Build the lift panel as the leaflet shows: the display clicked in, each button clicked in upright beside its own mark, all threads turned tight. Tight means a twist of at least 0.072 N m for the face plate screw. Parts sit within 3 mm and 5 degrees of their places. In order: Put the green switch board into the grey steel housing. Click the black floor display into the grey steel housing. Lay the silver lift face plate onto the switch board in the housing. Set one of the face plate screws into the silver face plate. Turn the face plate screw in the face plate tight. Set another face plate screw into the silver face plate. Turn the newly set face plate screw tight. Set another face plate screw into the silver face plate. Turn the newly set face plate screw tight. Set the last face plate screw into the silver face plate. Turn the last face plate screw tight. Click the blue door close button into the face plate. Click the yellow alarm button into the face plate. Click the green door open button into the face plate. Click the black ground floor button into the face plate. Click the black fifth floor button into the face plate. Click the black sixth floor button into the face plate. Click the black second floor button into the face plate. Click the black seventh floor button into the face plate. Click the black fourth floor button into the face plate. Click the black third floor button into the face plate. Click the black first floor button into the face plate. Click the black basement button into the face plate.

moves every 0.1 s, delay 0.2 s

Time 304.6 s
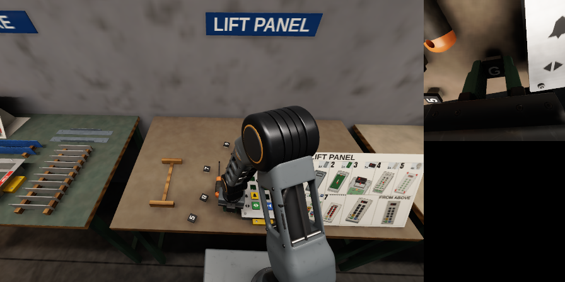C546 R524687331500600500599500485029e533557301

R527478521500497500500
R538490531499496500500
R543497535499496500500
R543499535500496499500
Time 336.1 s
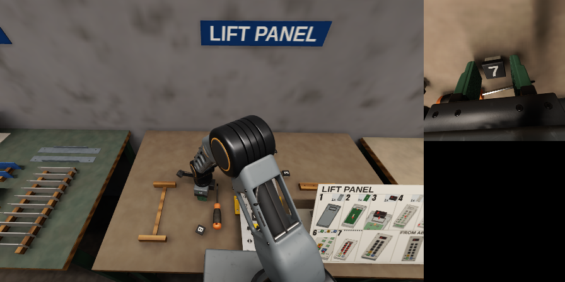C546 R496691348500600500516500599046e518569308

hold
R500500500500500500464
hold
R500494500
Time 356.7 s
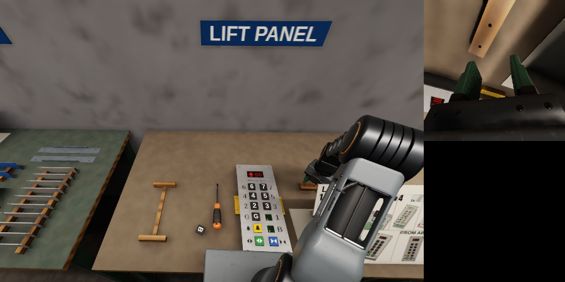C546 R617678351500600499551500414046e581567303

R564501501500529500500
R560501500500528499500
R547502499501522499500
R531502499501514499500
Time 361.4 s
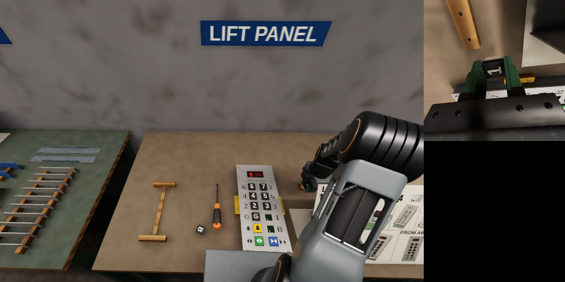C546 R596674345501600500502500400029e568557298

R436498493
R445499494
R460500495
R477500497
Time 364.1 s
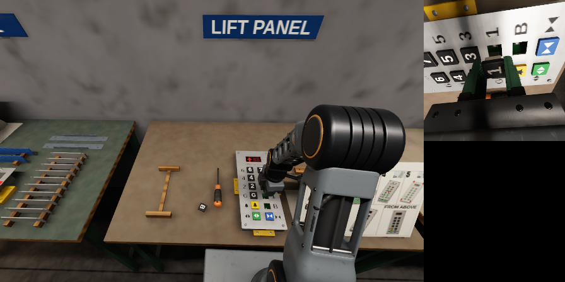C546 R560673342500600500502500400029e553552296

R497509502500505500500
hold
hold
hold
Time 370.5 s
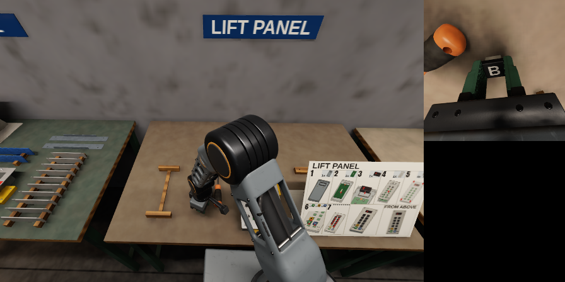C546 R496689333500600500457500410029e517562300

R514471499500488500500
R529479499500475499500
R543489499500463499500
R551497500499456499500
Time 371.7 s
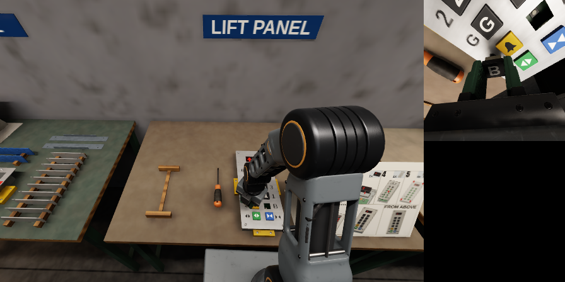C546 R546676331500600500588500453029e548550293

R524500500500478499500
R512501500500489499500
hold
hold
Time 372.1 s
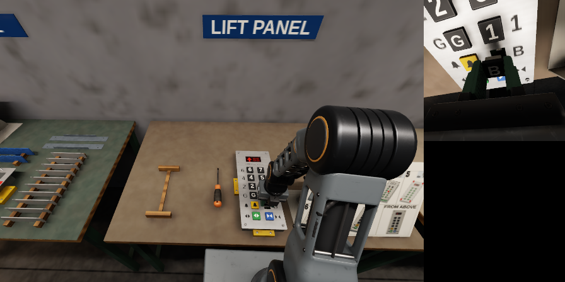C546 R560676331500600500600500495029e553551293

hold
hold
R500505500
R500510499
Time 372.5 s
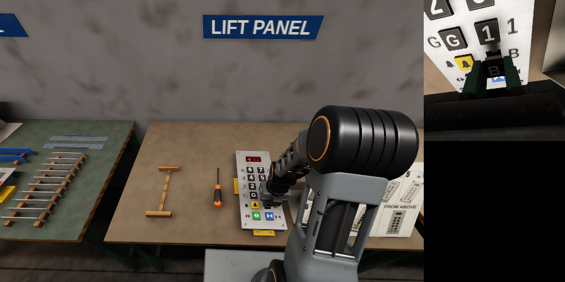C546 R560677331500600500600500495029e553551293

R500511500
R500510500500499500500
R500509500
R500507500500500500500
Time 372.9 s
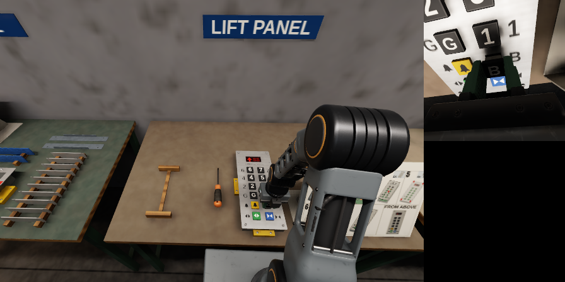C546 R560680330500600500600500496029e554553297

R500506500
R500505500
R500505500
R500505500
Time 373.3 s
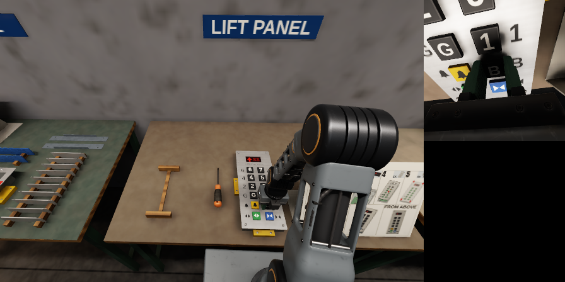C546 R560683330500600499600500496029e554554299

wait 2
R500502500500500500510
R500500500500500500507
R500499500
hold
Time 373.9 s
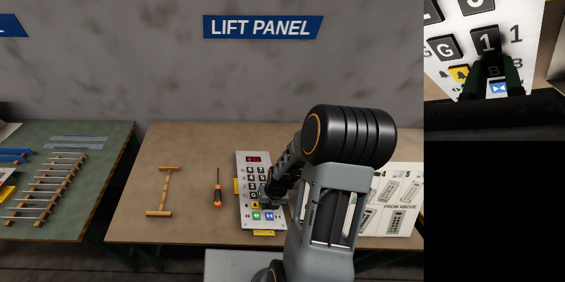C546 R560683330500600499600500496029e554555299

hold
hold
hold
hold
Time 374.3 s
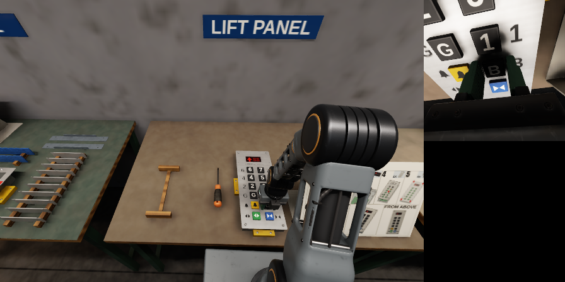C546 R560683330500600499600500496036e554554299

R500488500
R500475499
R500459493
R500447489500500500540
R499441486500500500540
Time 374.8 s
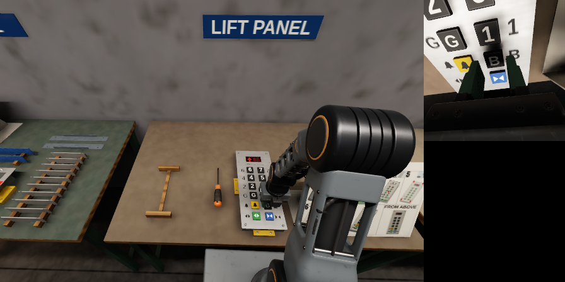C546 R560672329500600500600500496036e553548288

R499442485500500500540
R499454488500500500540
R500470492499500500540
R500485496499500500538
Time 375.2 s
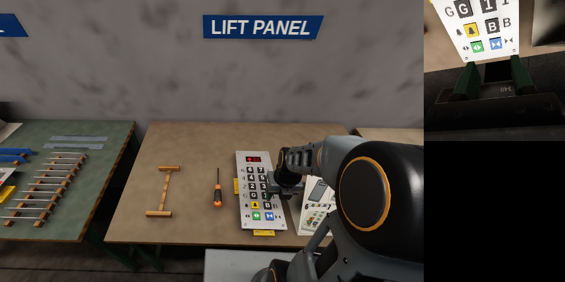C546 R560649324500600501600500496056e548541262

R500495499
hold
hold
hold
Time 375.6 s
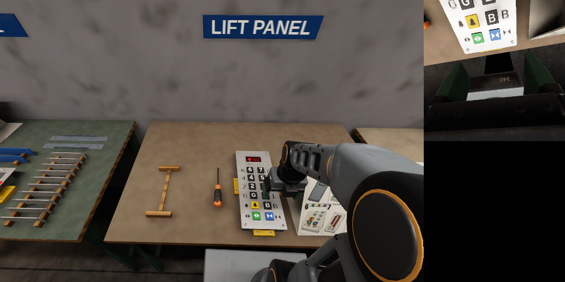C546 R560645323500600500600500496092e547541258

hold
hold
hold
hold
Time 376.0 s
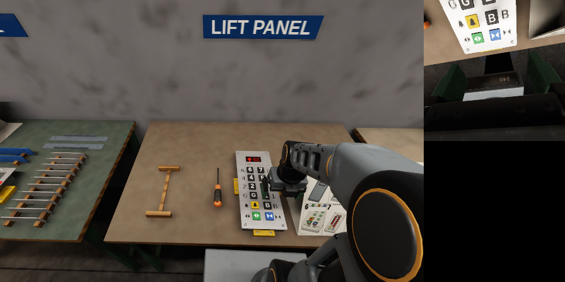C546 R560645323500600500600500496094e547541258

hold
hold
hold
hold
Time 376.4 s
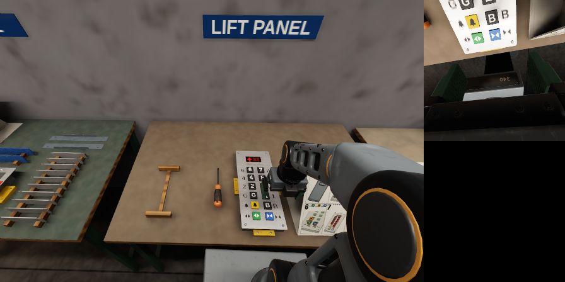C546 R560645323500600500600500496094e547541258

done
